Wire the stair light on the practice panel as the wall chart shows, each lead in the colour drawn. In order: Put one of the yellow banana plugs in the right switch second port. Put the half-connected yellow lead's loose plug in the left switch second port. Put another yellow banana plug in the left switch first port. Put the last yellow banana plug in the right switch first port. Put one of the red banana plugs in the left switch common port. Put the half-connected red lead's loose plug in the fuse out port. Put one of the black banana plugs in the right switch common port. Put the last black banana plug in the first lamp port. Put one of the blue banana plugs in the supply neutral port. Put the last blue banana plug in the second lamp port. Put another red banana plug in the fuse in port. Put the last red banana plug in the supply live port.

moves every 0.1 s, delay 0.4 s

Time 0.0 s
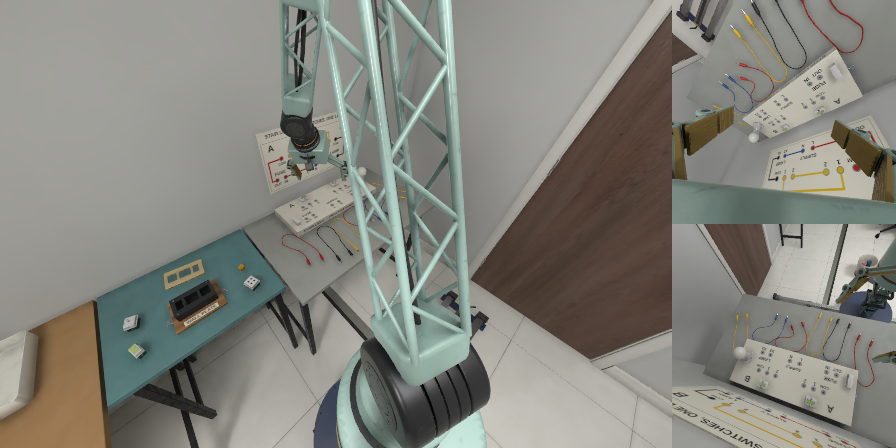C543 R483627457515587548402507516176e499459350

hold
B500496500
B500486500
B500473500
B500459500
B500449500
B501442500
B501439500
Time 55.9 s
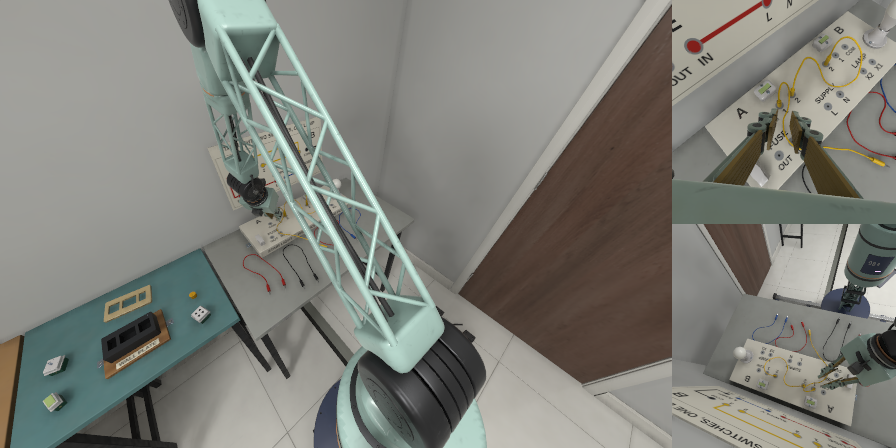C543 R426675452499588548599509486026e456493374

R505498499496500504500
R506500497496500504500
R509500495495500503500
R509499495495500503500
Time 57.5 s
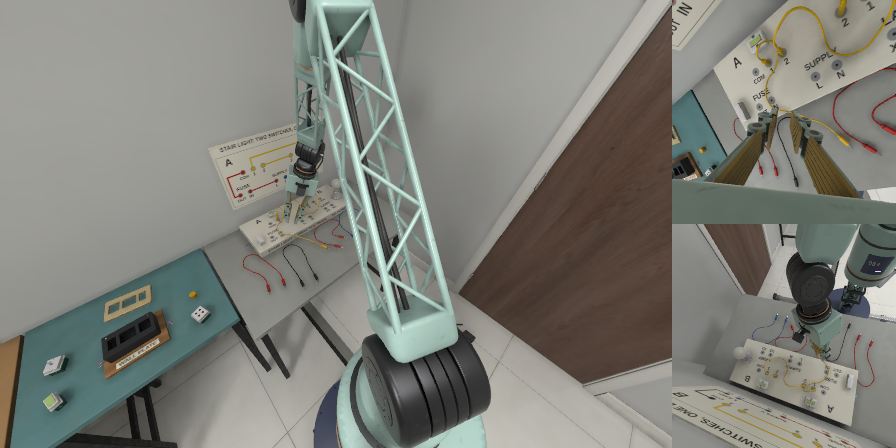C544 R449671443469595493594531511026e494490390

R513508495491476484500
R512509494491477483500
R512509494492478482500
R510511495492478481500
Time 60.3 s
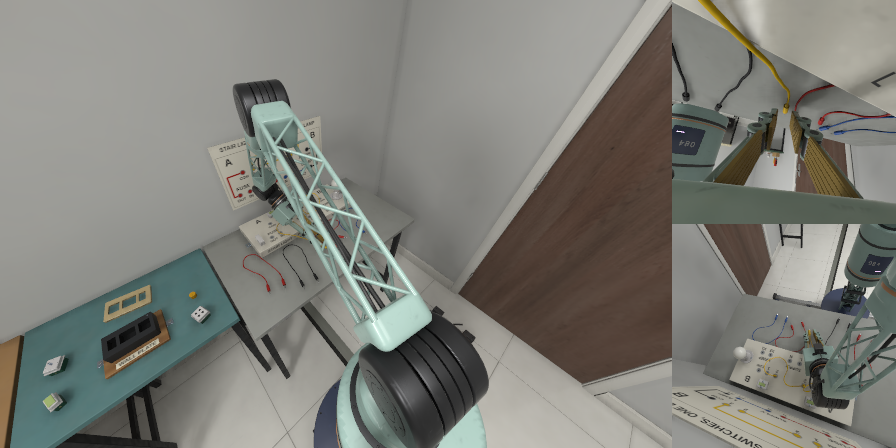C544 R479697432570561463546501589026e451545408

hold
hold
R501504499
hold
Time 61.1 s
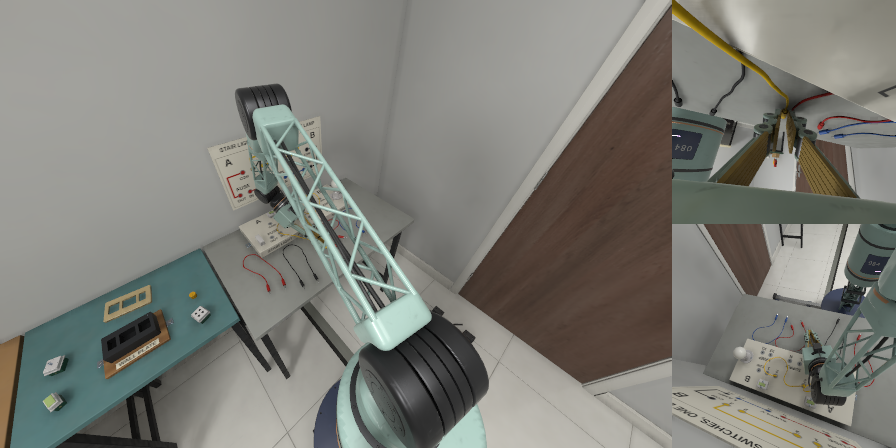C543 R480700432571561464545500589011e452548409

R499481508505502506500
R500470515510504511500
R501466520513505513500
R500466523514506514500
R499468524515506514500
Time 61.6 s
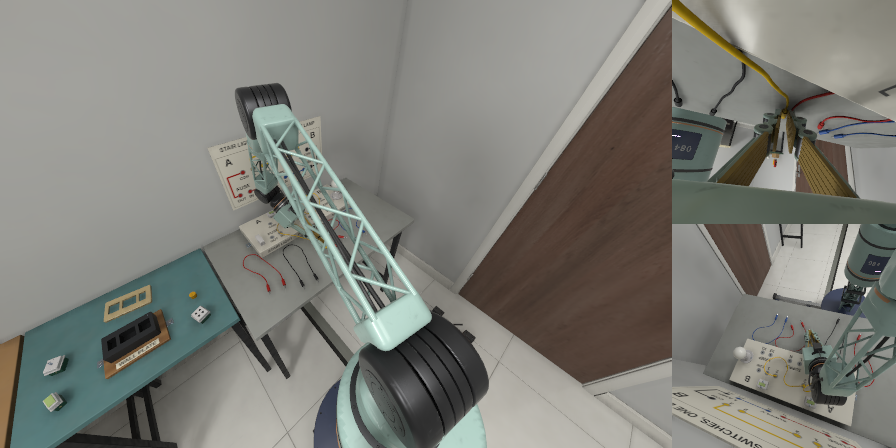C544 R480700432570562465546499589011e452546408

R499470525515506513500
R500471525515506513500
R500473526514506513500
R499475527515506513500
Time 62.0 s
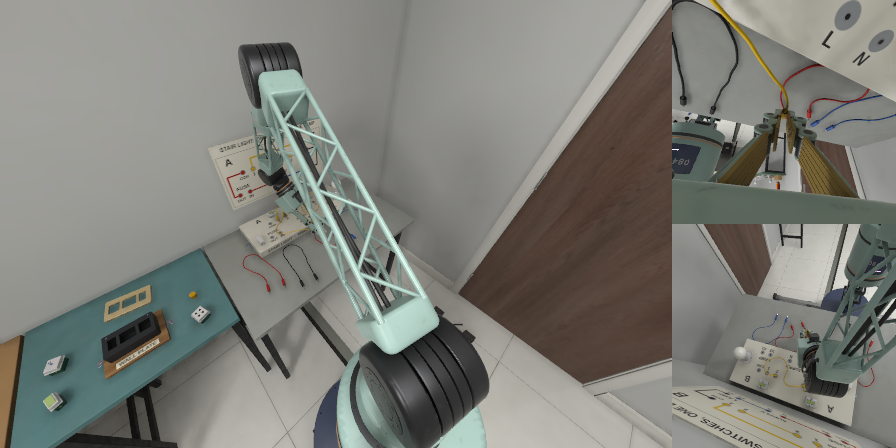C543 R480687440557577472551493585011e463524403

R498476528515506513500
R498477527515506513500
R498479527515507513500
R498480528515507513500
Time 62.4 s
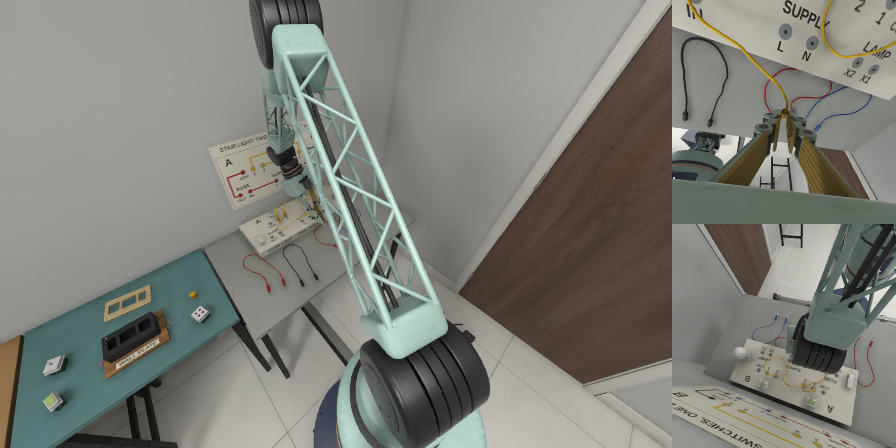C543 R480675450540591486561486578011e475505396

R497482529515506513500
R496483529515506514500
R495486529515506514500
R495488530515506514500
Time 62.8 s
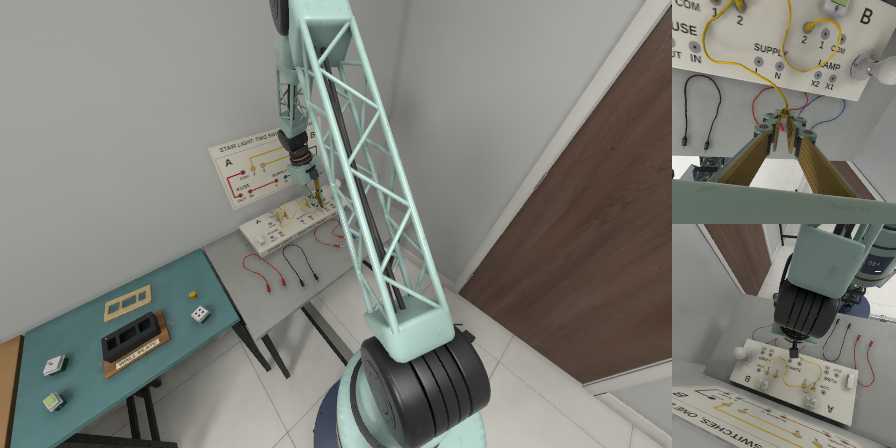C543 R479666461523597503571482568011e486492389

R493492531516505514500
R492495530516503513500
R493497521512501509500
R496500511507500505500
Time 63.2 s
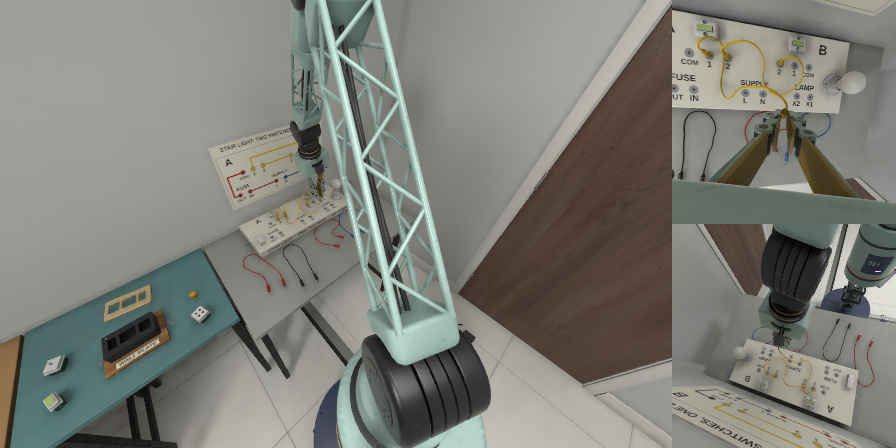C543 R477659473506598521580483558011e495484384

R497501506504500503500
R499502506503500502500
R500501507503501502500
R500501507503500502500
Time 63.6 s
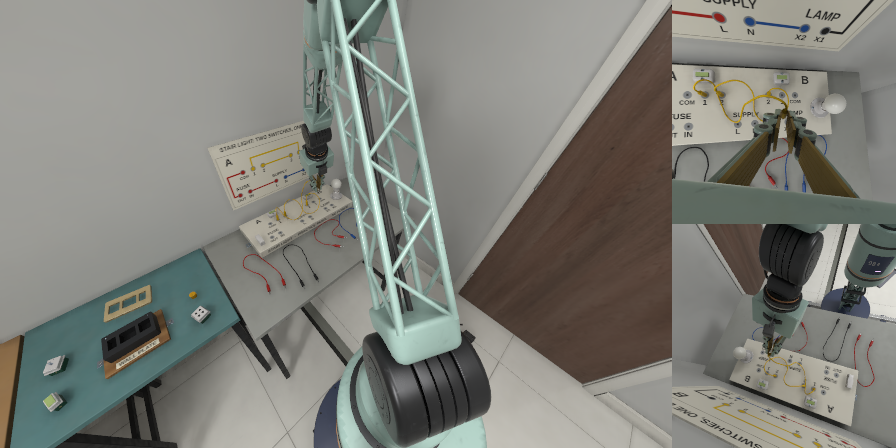C544 R475656485492591540585486550011e500483384

R498501506503500502500
R496502504503499503500
R495502504502500503500
R496502504502500504500
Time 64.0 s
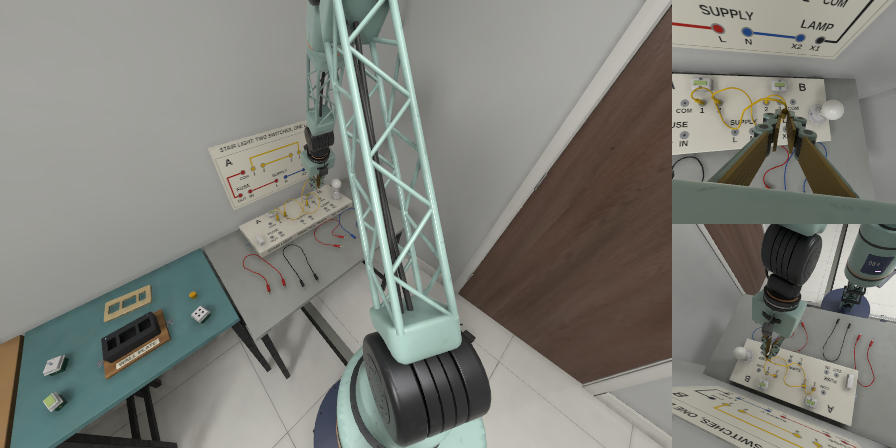C544 R474656488489589545586486549011e501484386

R497502504502499503500
R496507511505500506500
R492517519509502510500
R491531524512504513500
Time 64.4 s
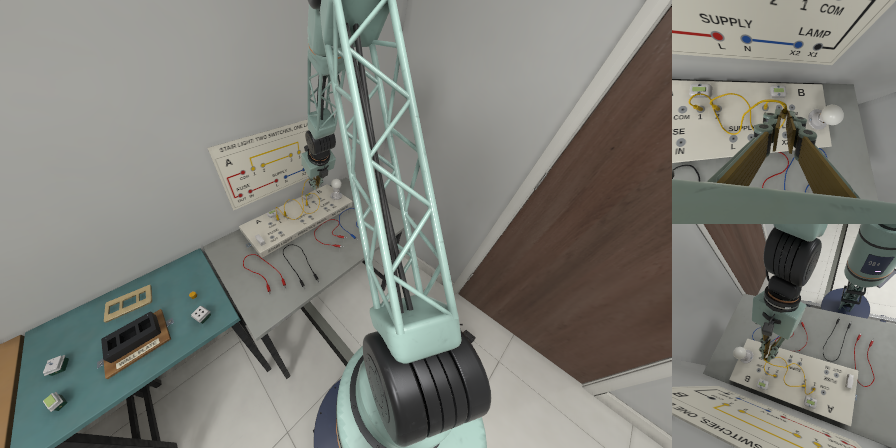C543 R473657490486587548586487548011e501485386

R492543520511505514500
R495546513508505512500
R497542505503503507500
R499530500
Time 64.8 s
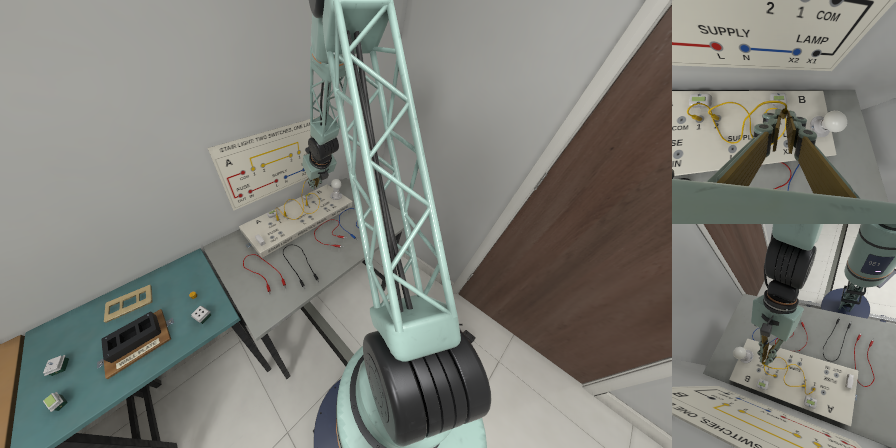C543 R471660494480582553588491547011e502489391

R500519499
R501511499
R501505499499500500500
hold
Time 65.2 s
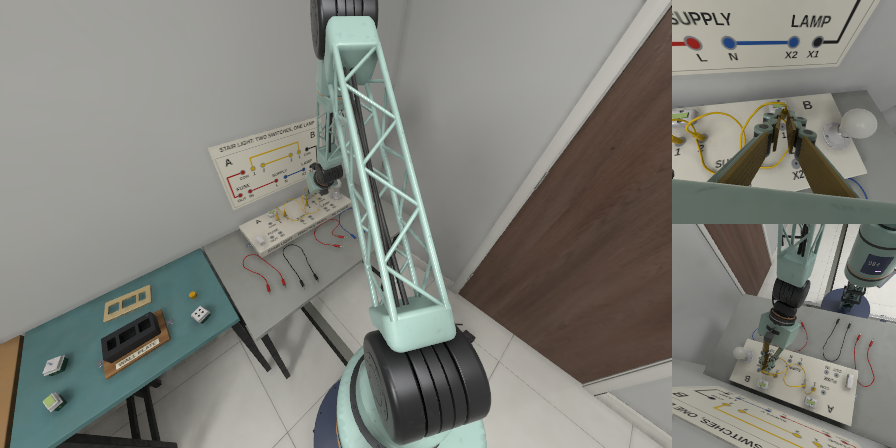C544 R468679500472573563591500541011e501508406

R500501500
R500501500
hold
hold
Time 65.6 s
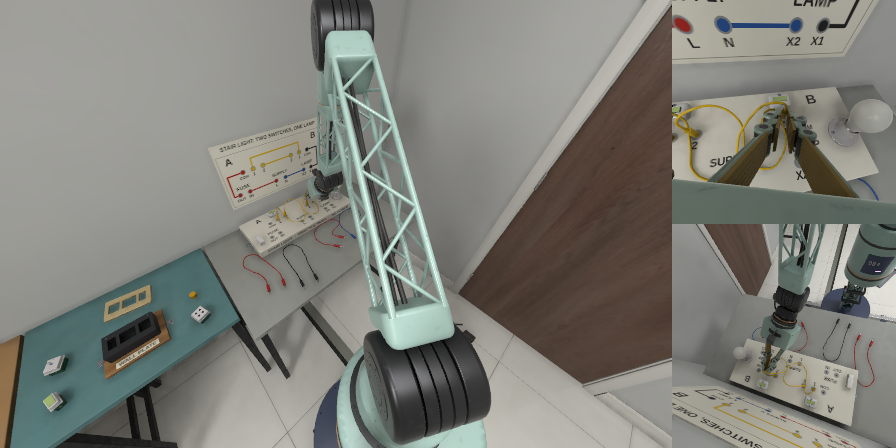C543 R468683500472573563591500541011e500510408

hold
hold
hold
hold
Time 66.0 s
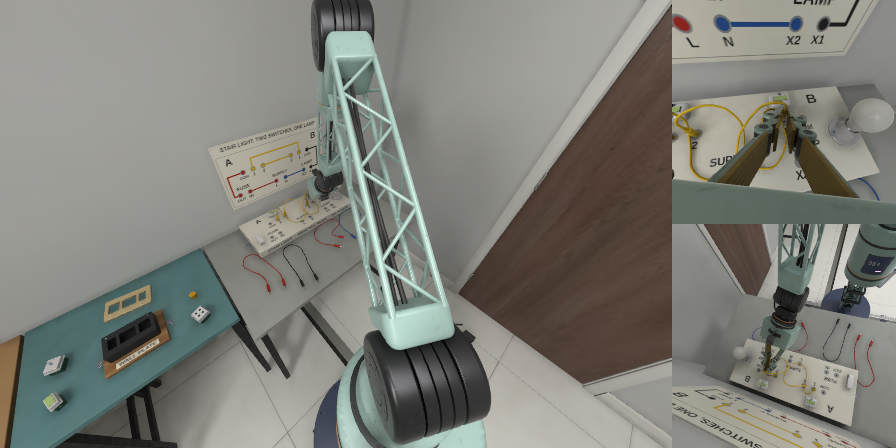C544 R468683500472573562591501541011e501510408

R501498501497500496500
R501496502495500493500
R500495501495501494500
R500498500
